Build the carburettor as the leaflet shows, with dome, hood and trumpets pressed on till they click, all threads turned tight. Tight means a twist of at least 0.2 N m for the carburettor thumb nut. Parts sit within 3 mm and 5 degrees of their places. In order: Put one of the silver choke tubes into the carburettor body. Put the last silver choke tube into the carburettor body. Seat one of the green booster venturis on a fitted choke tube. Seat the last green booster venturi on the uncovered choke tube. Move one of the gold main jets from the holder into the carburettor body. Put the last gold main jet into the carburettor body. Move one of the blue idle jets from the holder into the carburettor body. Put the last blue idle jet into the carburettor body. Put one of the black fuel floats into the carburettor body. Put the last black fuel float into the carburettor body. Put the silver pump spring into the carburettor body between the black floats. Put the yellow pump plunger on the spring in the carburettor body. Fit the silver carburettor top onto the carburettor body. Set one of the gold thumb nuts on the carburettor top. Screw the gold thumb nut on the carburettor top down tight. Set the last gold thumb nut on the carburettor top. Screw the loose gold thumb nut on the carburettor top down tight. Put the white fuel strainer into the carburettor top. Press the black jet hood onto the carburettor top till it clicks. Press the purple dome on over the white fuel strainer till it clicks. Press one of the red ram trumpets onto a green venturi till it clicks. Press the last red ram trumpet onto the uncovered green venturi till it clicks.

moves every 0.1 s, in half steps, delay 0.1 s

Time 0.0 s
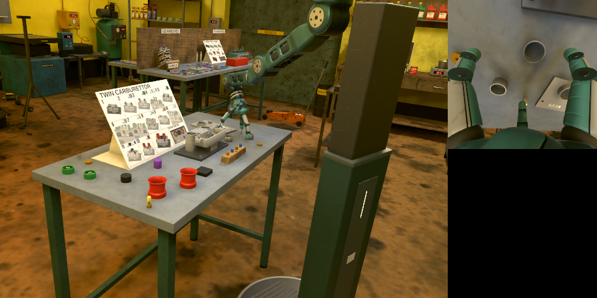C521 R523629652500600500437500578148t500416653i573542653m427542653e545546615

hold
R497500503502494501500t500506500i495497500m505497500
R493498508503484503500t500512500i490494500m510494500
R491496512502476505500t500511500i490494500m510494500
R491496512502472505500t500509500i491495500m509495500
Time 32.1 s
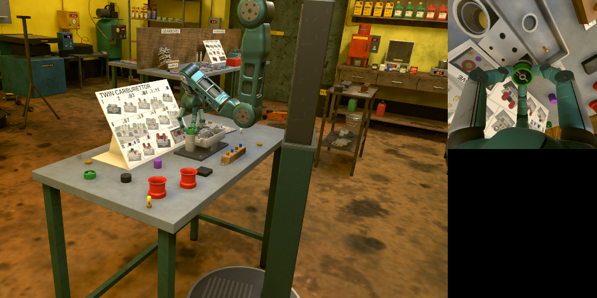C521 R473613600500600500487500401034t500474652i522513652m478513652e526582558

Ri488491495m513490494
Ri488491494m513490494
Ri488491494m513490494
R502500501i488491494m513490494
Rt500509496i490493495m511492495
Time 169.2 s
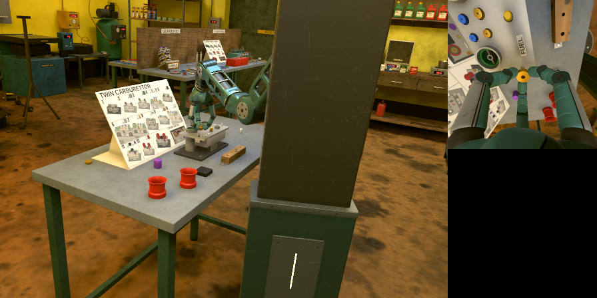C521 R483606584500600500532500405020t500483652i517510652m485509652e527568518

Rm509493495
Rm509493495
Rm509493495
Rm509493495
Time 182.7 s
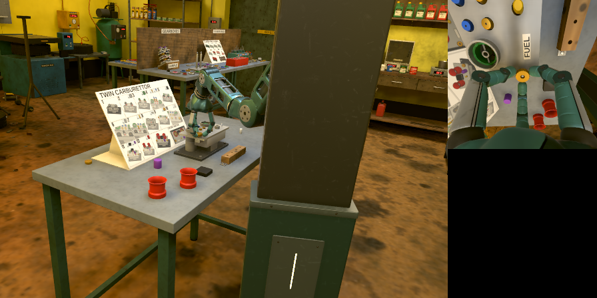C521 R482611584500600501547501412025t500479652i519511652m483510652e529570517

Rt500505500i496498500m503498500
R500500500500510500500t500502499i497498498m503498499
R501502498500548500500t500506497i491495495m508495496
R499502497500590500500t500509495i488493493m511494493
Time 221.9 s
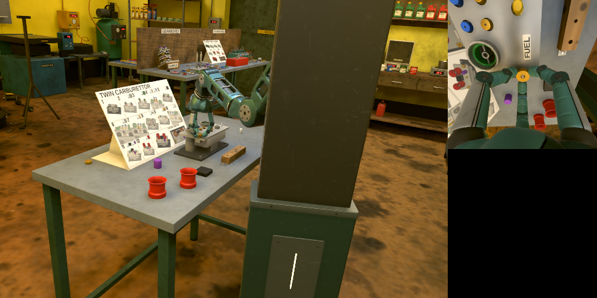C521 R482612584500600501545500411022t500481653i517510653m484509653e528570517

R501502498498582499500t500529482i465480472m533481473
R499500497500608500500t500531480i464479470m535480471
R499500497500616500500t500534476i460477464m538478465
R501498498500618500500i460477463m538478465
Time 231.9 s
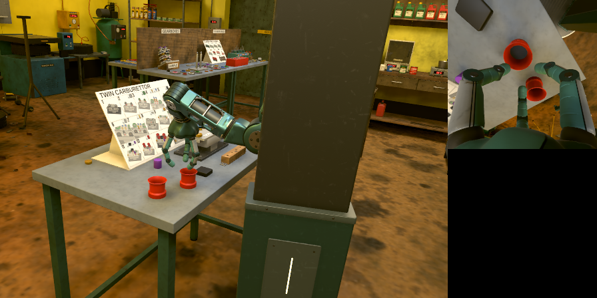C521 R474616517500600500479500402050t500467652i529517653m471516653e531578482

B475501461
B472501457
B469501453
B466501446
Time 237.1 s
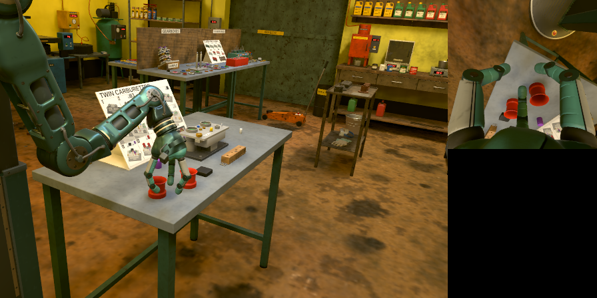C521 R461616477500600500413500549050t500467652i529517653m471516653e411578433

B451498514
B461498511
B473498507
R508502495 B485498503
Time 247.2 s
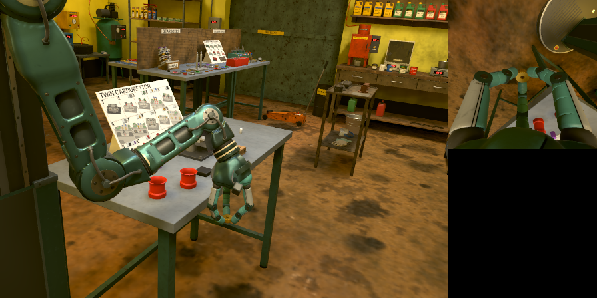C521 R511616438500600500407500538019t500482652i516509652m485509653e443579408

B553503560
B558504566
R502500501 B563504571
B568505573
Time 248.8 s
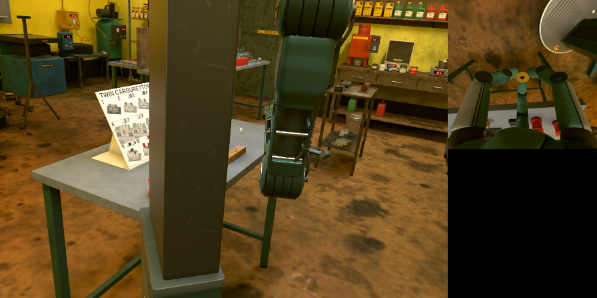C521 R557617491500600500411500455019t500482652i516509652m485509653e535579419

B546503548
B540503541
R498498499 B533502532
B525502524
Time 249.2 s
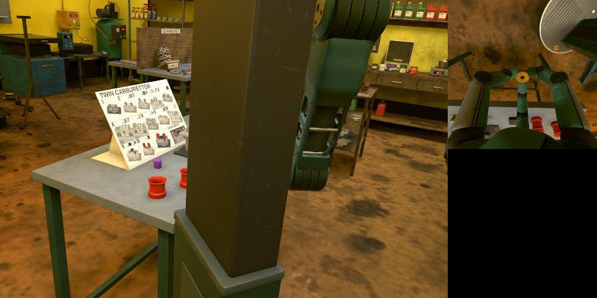C521 R560617503500600500418500442019t500482652i516509652m485509653e549579429

B517501515
R499498497500502500500 B510501509
hold
B503501506
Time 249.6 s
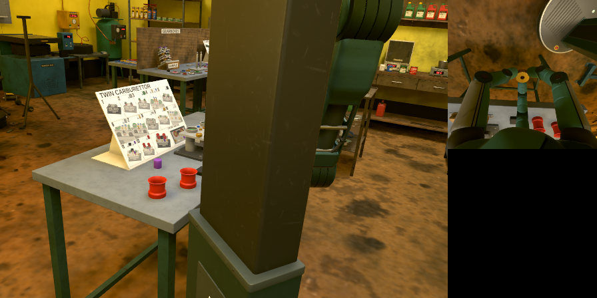C521 R562616508500600500420500440019t500482652i516509652m485509653e555579434

B506501514
B511501523
B516502528
R503502503 B520502534
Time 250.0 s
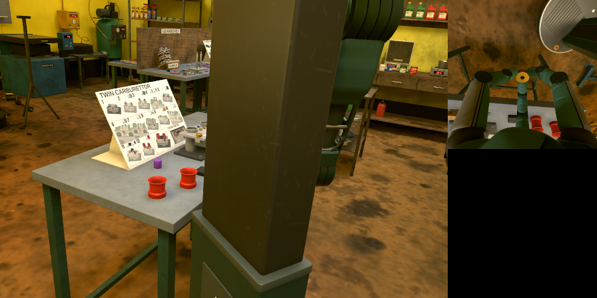C521 R558616510500600500424500435019t500482652i516509652m485509653e556579437

B523502538
B526502542
R498500499 B530502549
B533502553
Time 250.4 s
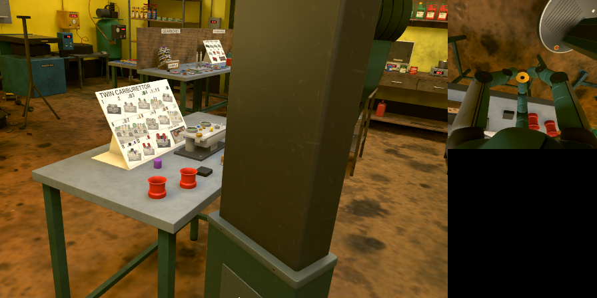C521 R552616517500600500433500426019t500482652i516509652m485509653e559579443

B536502558
B539502564
B540503569
R497500501500498500500 B542503573
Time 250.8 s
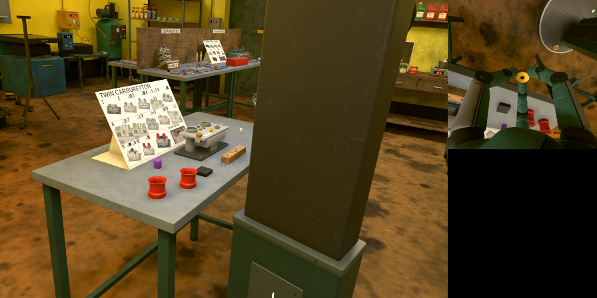C521 R543616526500600500449500414019t500482652i516509652m485509653e563579454

B543503575
B545503578
R500500500 B546503581
B546503582
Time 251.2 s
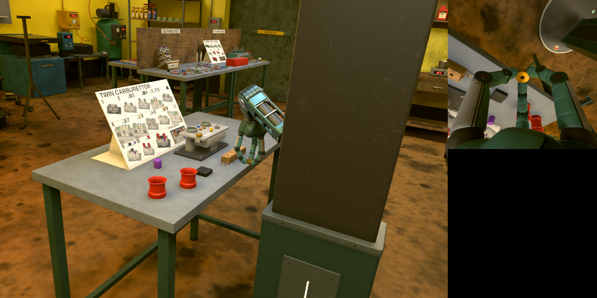C521 R528616534500600500472500404019t500482652i516509652m485509653e565579469

B546503582
B546503583
B545503582
B544503581
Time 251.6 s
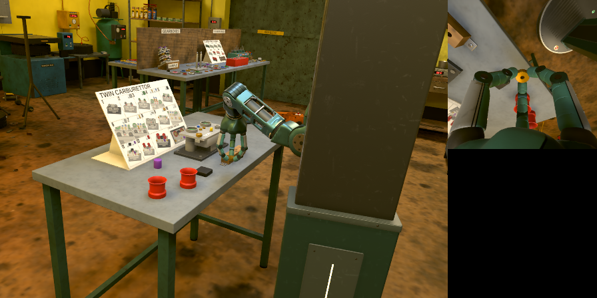C521 R511616539500600500496500400019t500482652i516509652m485509653e563579485

B543503579
B541503575
B539503571
B536503566
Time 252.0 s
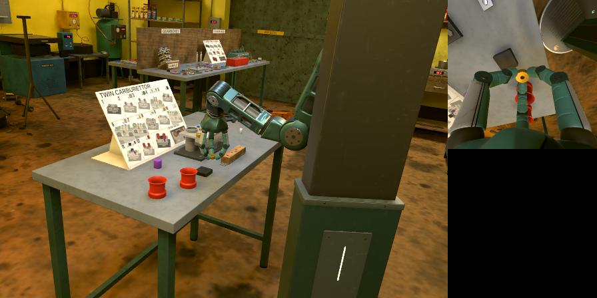C521 R495617539500600500519500402019t500482652i516509652m485509653e558579499

B534502561
B531502555
B528502548
B524501543
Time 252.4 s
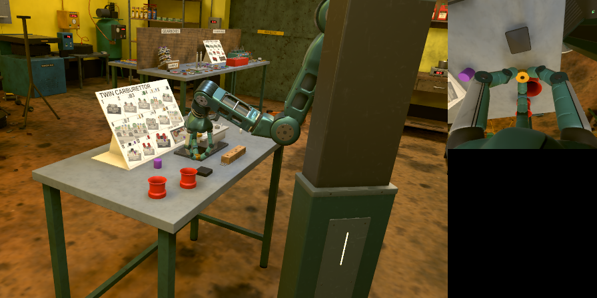C521 R482617537500600500537500407019t500482652i516509652m485509653e552579509

R502500501 B520501534
B516501528
B512501523
R501498498 B508501516
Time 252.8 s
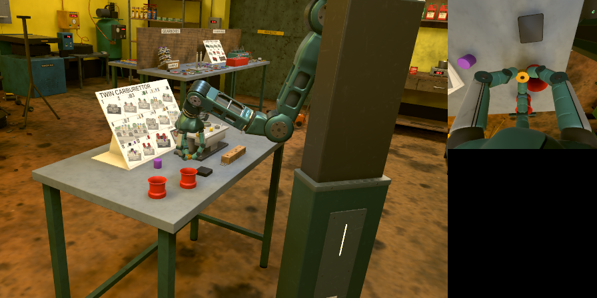C521 R476617535500600500546500411019t500482652i516509652m485509653e547579515

R500498500500502500500 B504501509
hold
hold
R501498503 B500500500
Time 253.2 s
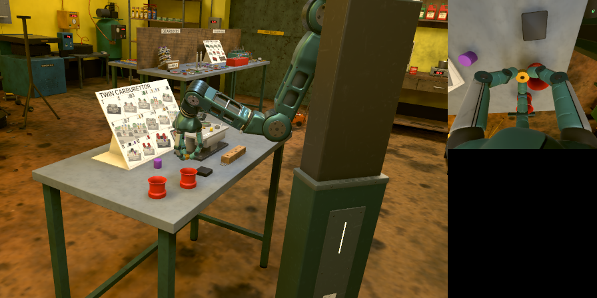C521 R474617535500600500547500412019t500482652i516509652m485509653e545579516

R506494517500502500500
R512488536500504500500
R522480563500506500500
R527474582500506500500
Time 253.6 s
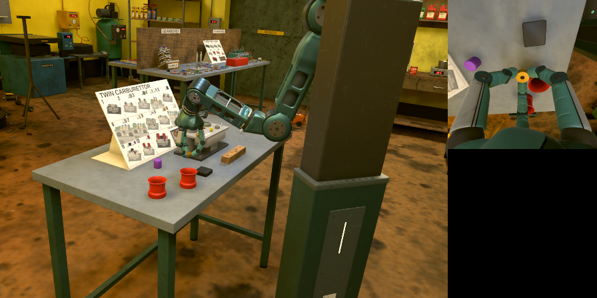C521 R476615540500600500545500411019t500482652i516509652m485509653e546579517

R530470592500508500500
R531468595500508500500
R533468597500508500500
R533468597502508501500
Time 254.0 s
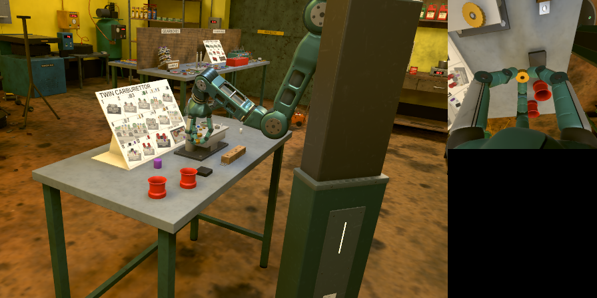C521 R483609559500600500540500409019t500482652i516509652m485509653e546579522

R533474597503510499500
R532480599501510498500
R532486599500508500500
R533490602502508501500
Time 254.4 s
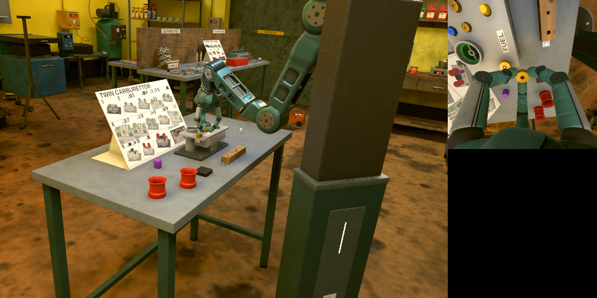C521 R489604580500600500534499406019t500482652i516509652m485509653e544577530

R533494602502510501500
R533494602502510501500
R534498600500508500500
R534500600501508498500
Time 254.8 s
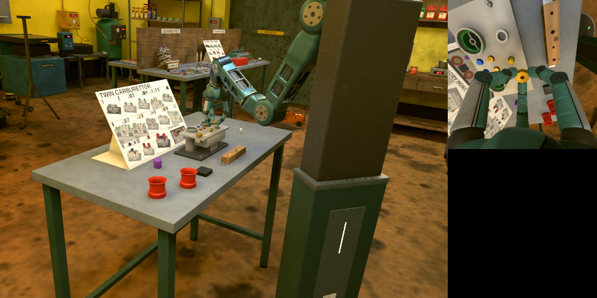C521 R497602604500600500528500404019t500482652i516509652m485509653e543573543

R533502597503510499500
R529502589502508501500t500508497i486491492m515491491
R522510568502506501500
R515516542
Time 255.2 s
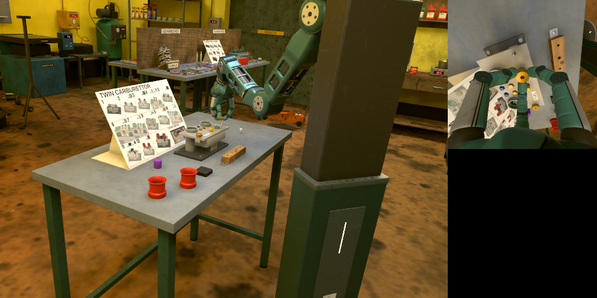C521 R503603622500600500522500402019t500481652i516509652m485509652e542568554

R508512518
R502504505
hold
Rt500509496i486491492m514492492
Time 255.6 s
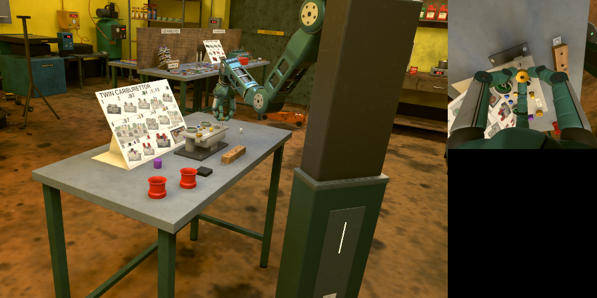C521 R505605625500600500522500402019t500481652i516509652m485509652e543568555

R499500502
R501500509
R501498515
R502498513
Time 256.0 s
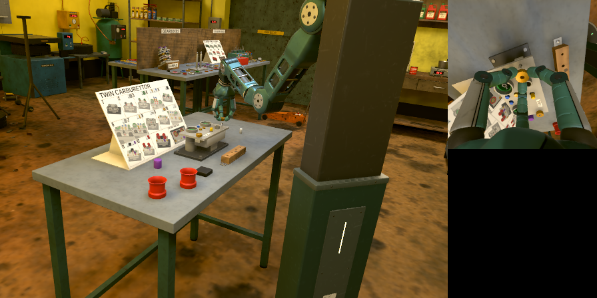C521 R505605626500600500522500402019t500481652i516509652m485509652e542567556

hold
Ri486491492
Ri487491492
Ri487491492
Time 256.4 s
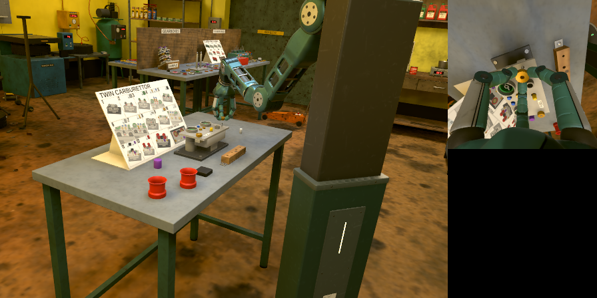C521 R505605627500600501522500402019t500481652i516509652m485509652e542567556

Ri487491492
R500504500i487491493
R500514500i487491493
R503520499i487491493
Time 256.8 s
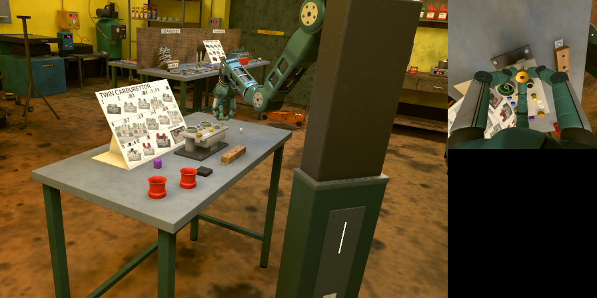C521 R505606627500600501522501402019t500481652i516509652m485509652e542567556

R503520499i487490493m513491493
R500516500i487490493m513491493
R499516502i487490493m513491493
R500514500i487490493m513491493
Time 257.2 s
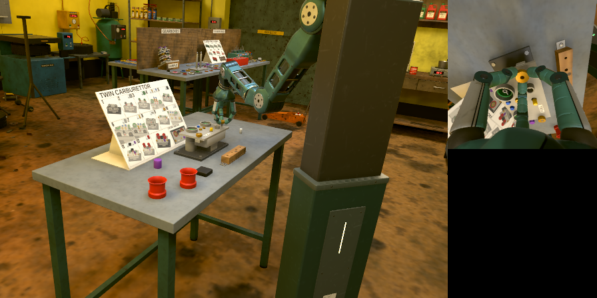C521 R505610627500600501522500402020t500481652i516509652m485509652e543568555

Ri487490492m513491492
Ri487490492m514491492
Ri487490492m514491492
Ri487490493m513491493
Rt500510496i487490493m513491493
R502498501500508500500i487490493m513491493
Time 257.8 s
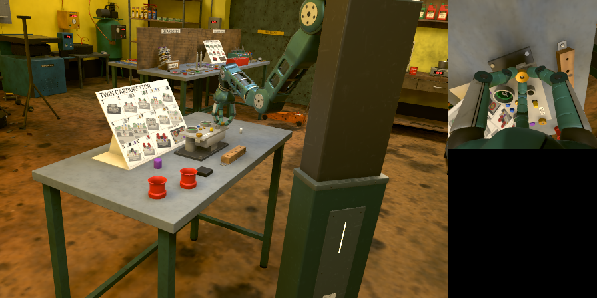C521 R505611627500600501522500402020t500481652i516509652m485509652e543568555

R503498499500544500500i487490492m513491492
R501500498500582500500i488490493m514491492
R500500500500602500500i488490493m514490492
R501500498500606500500i488490493m514491492
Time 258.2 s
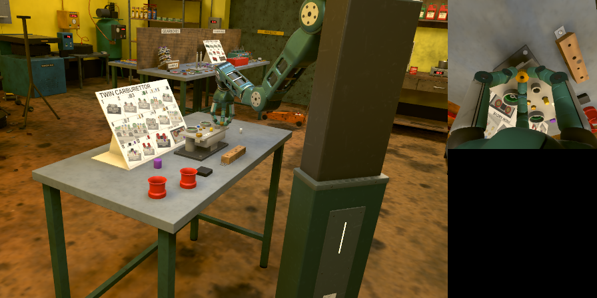C521 R505611627500600500483500401019t500481652i515509652m485509652e540567556

R501498498500606500500i488490493m514490492
R500498500500608500500i488490493m514490492
R500500500500606500500i488490493m514490492
R500498500500604500500i488490493m513490492
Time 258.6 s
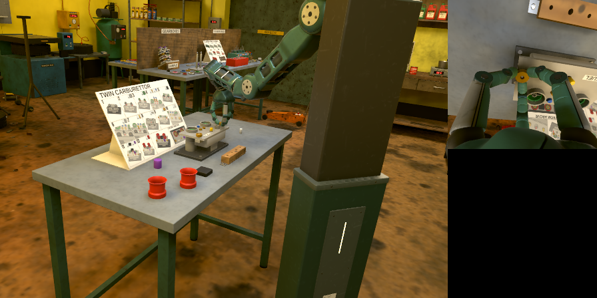C521 R505611627500600501414500449019t500482652i515509652m485509652e530555565

R503498499500596500500i488490492m513490492
R500498500498586499500i488490493m514490492
R502498501498568499500i488490493m514490492
R503498499500538500500i488490493m513490493
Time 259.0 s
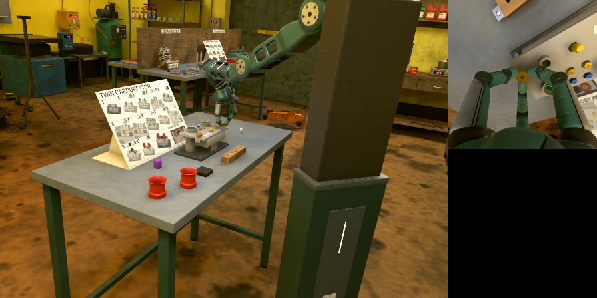C521 R505611627500600500400500503020t500482652i516509652m485509652e525542574

Ri487490492m513490492
Ri487490492m513490492
Ri487490492m514490492
Rt500506498i492494496m508494496
R501500498500498500500t500501500i499499500m502499500
R500500500500486500500t500499500i501500500m499500500
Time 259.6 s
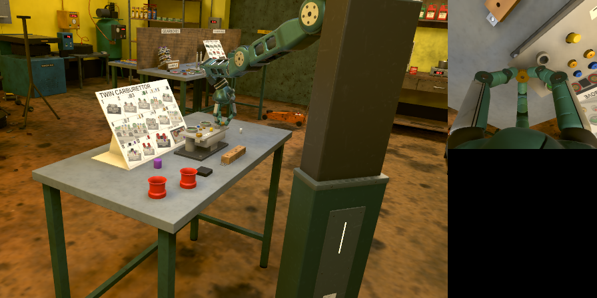C521 R505611627500600500401500514020t500482652i516509652m484509653e524536577

R500500500500458500500t500499500i501501500m499501500
R501500498500432500500t500498499i501501499m498501499
R501500498500414500500t500498499i502501499
R501502498500400500500t500497499i503501499m497502499
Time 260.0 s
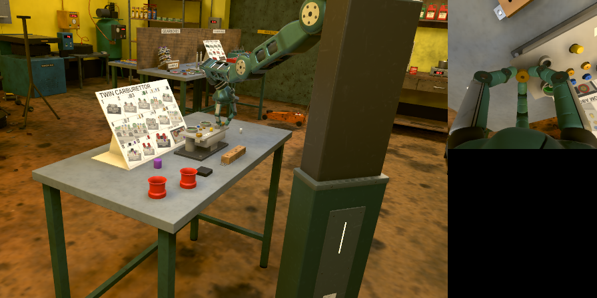C521 R505611627500600500401500487024t500480653i518510653m482510653e526545572

R501502498500390500500t500498500i502501500
R501500498500386500500m498501500
R502498501500384500500
R502500501500384500500
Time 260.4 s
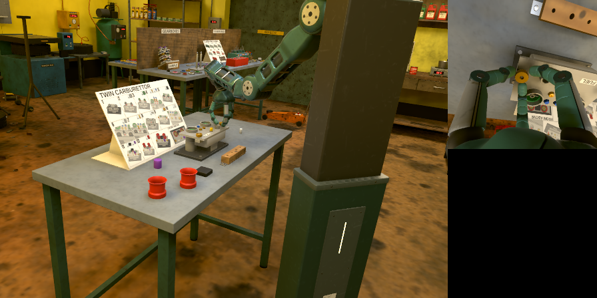C521 R505611627500600500446500416030t500477652i520512652m479512652e536563559

R502500501500384500500
R502500501502384501500
R502500501502406501500
R502500501502450501500
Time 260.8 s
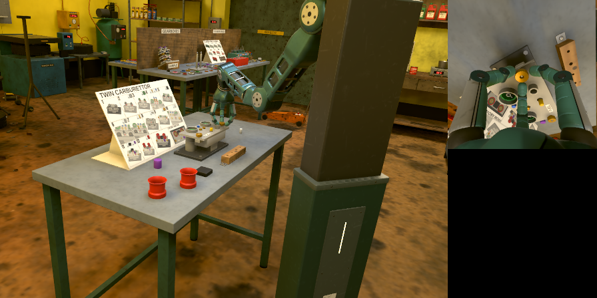C521 R505611627500600500516500401030t500477652i520512652m479512652e542568555

hold
R500500500500498500500
R500500500
hold
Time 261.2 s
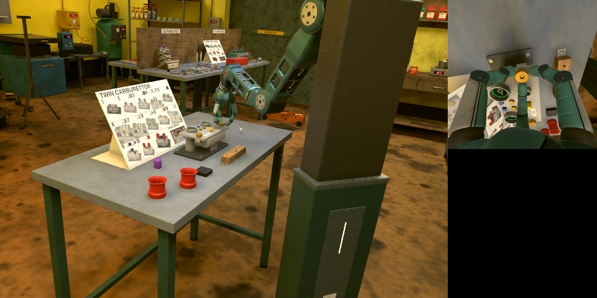C521 R505611627500600501538501408030t500477652i520512652m479512652e545569555

hold
hold
R503502499
hold
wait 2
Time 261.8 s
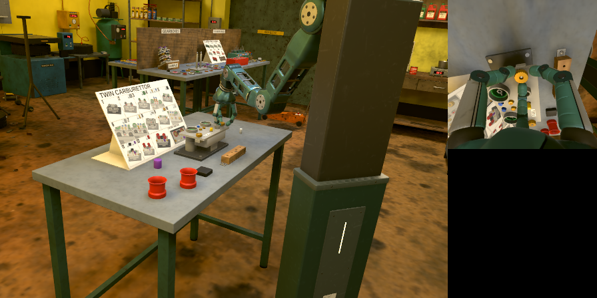C521 R505611627500600501538501407030t500477652i520512652m479512652e545569555

Rt500504500i496498500m504498500
R500500500500502500500
Rt500504500i496498500m504498500
R501500498498510499500t500499500i496498500m504498500
R501500498498548499500t500502499i497499499m503498499
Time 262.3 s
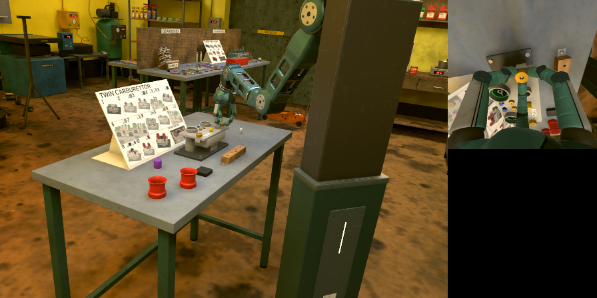C521 R505611627500600500535500406023t500479653i516509652m483510653e544569555

R501500498500590500500t500506497i494496496m507496496
R500500500500610500500t500511495i491494494m510494494
R500500500500616500500t500512495i490494494m512493493
R499498502501616498500
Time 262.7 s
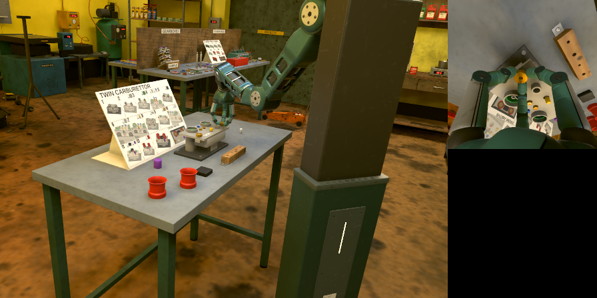C521 R505611626500600499465499406020t500480652i514508651m483510652e538564558

R499498502503616499500m512492494
R499498502502616501500m512492494
R501498503500614500500m512492494
R501498503500602500500
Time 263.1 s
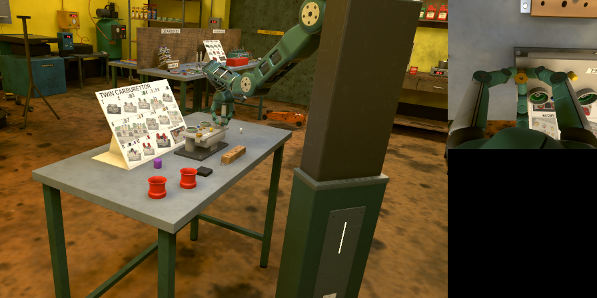C521 R505611626500600501412500453020t500480652i514508651m483510652e531556564

R501498503500592500500
R504498501500574500500i491494495m512492493
R504498501500542500500
Ri490494495m512492493
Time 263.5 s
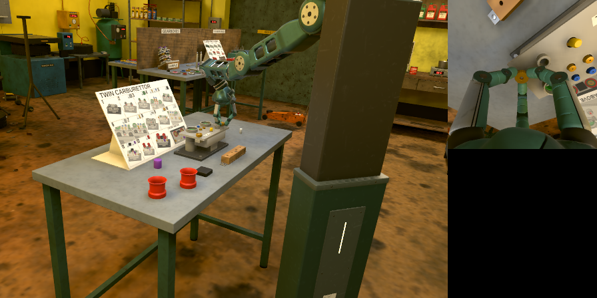C521 R505611627501600501401501511020t500481652i515508651m483510652e525540575

R504498499499502502500m512492493
Rm512492494
Rm512491493
Rm512491493
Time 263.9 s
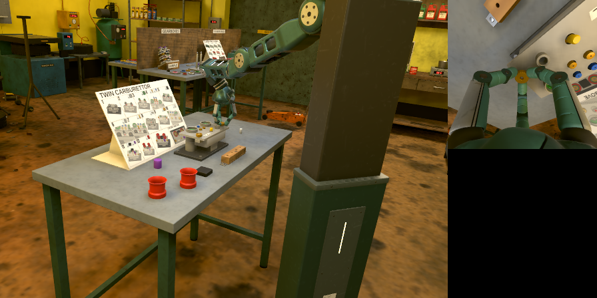C521 R505611627501600501401501514020t500481652i515508651m483510652e524537577

Rt500506498i494496497m508495496
R504498499499498502500t500501500i499499500m501499500
R504498501499484502500t500499500i501500500m499500500
R504500501499454502500t500499500i501501500m499501500
R502502501500426500500t500498499i501501499m499501499
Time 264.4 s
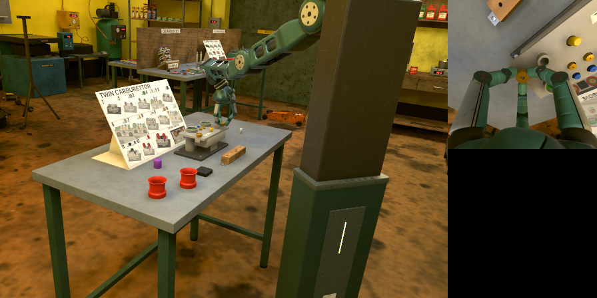C521 R505611627500600500400500506023t500480652i517510652m482511653e525539576

R501502498500408500500t500498500
R499500497500394500500t500499500
R498500499500386500500
R500500500500384500500i501501500
